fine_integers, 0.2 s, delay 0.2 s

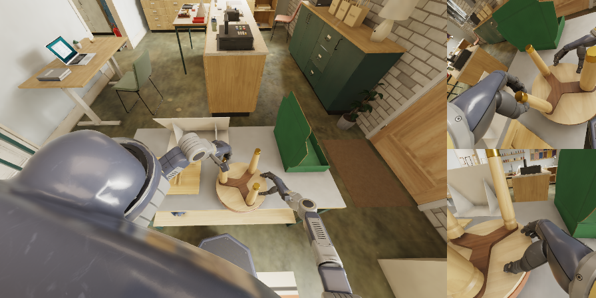R 480 29 73, -18 69 -70, 91 38 14, 86, tips 25 -3 125, 21 98 126, 4 98 125, -13 100 122, -28 99 105. L 396 220 267, 0 -1 -100, -99 16 0, 19, tips 15 -29 124, 24 -64 125, 6 -63 125, -10 -43 56, -20 -38 54. Base. Head 32 54. Camera 118 39 829, 49 31 -82, 53 -85 -1
48035,2899,7325,-13111,-20938,-7109,8590,2487,-288,12486,2108,9778,12583,428,9826,12516,-1290,9957,12157,-2792,9904,10518,39578,22040,26736,20353,-23841,28,1915,1536,-2939,12412,2361,-6394,12518,644,-6314,12543,-979,-4292,5584,-1996,-3763,5415,0,0,0,5569,9407

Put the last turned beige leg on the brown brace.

47661,3092,6815,-13070,-21087,-7186,8649,1522,-383,12474,2101,9715,12586,399,9801,12521,-1241,9815,12168,-2797,9942,10500,39569,22074,26341,20345,-23838,26,430,1751,-5430,11514,2199,-5034,12039,586,-5079,12023,-994,-4309,5540,-1922,-3765,5450,-1,-4,-2,5559,9407
